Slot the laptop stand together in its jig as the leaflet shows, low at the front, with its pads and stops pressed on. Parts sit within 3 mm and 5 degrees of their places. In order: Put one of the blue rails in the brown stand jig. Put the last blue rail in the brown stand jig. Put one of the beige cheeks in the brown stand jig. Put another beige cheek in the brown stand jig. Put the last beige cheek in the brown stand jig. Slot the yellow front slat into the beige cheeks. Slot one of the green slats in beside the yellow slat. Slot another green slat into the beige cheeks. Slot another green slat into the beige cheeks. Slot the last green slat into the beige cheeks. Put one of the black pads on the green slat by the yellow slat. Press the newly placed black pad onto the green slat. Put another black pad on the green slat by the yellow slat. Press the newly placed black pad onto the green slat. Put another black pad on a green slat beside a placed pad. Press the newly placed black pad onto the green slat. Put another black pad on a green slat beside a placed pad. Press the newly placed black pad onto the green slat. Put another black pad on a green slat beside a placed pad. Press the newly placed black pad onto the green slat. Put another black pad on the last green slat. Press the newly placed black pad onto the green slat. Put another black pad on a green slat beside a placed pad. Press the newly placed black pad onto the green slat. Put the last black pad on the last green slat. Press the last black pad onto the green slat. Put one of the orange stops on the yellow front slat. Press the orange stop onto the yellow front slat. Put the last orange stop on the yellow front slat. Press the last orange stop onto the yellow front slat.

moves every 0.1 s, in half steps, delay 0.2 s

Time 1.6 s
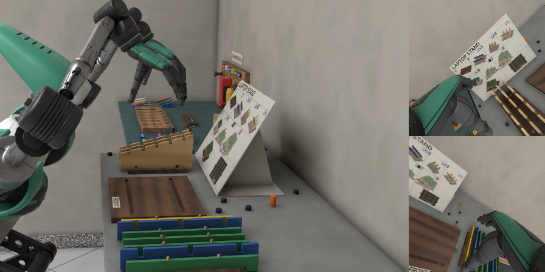C512 R475554593500600500600500502096t515488623i521606624m504606625r487607622l472604602e430551523 L470560711499600500400499497096t515512623i521394624m504394625r487393622l472396602e401574743

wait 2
Li501500500r500511501l500502501
Li502500500m501500500r500542494l502524507
Li502500500m502500500r502563467l506554496
Lr503551448l507561468
Ll504538454
Ll502511463
Ll500500484
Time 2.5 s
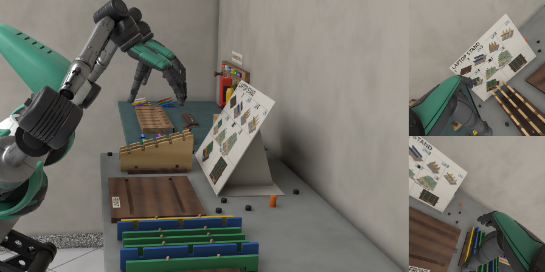C512 R475554593500600500600500502096t515488623i521606624m504606625r487607622l472604602e430551523 L470560711499600500400499497096t515512623i523394624m506394625r490459581l478459587e401574743

Lr500500495l501500494
Ll500500498
Ri501500500r500489501l500498501 Lr500499497
Ri502500500m501500500r500458494l502476507
Ri502500500m502500500r502437467l506446496
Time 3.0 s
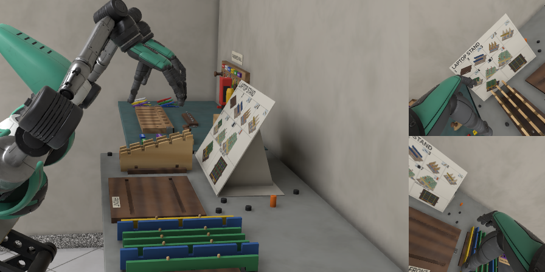C512 R475554593500600500600500502096t515488623i521606624m504606625r487606622l472604602e430551523 L470560711499600500400499497096t515512623i523394624m506394625r490460567l479461560e401574743

Rm502500500r503449447l507439468
Rr502476456l505461455
Rr501496479l501489465
Rl500501483
Rr500500498
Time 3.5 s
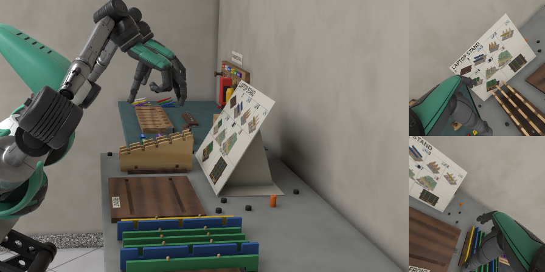C512 R475554593500600500600500502096t515488623i523606624m506606625r490540574l479538577e430551523 L470560711499600500400499497096t515512623i523394624m506394625r490460567l479461560e401574743

R497492500r500501496l501500497 L497492500
R493476499500500497500e511492506 L493476499e510490498
R490456499r500500498e514480509 L491456498500500497500e514476496
R492442501r500500499e509466510 L493442499e512464495
R494442501e504460511 L494442501e515458492
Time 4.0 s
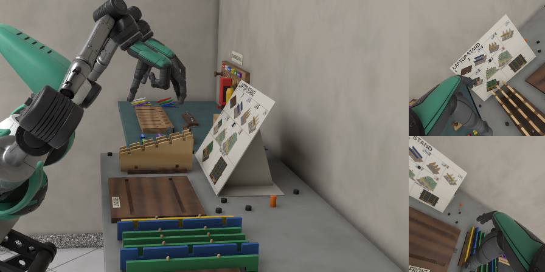C512 R474550593501600500600499502096t515488623i523606624m506606625r490540567l479539560e431549524 L469557711499600500400499497096t515512623i523394624m506394625r490460567l479461560e403572743

R500448500e498458509 L499448502e509458492
R503458500e495460503 L503458500e501460496
R503460500e493460502 L503458500e499460494
R503456500e492458504 L503456500e501458493
R503460500e492460504 L503460500e504464493
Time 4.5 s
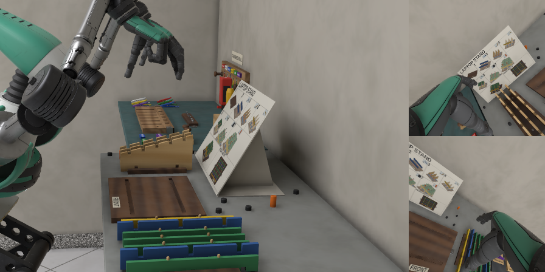C512 R473537593501600500600499502096t515488623i523606624m506606625r490540566l479539560e430539526 L468543711500600500400500497096t515512623i523394624m506394625r490460567l479461560e404561741

R506470499e495466503 L506470499e506472492
R507480501500500503500e496472499 L507480498e504478493
R507494501e501488498 L506494499500500503500e508494496
L503502500e505502497
Le507510498
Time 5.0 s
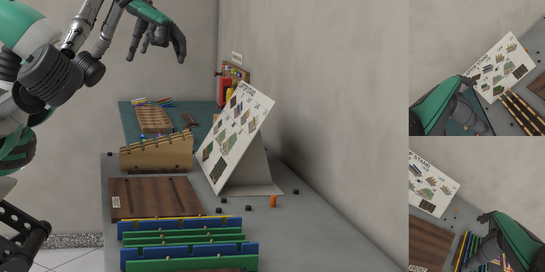C512 R474529593499600500600501502096t515488623i523606624m506606625r490540566l479539560e429530527 L469535711500600500400500497096t515512623i523394624m506394625r490460567l479461560e405554739

R501496498
hold
hold
B497494504
B493483511
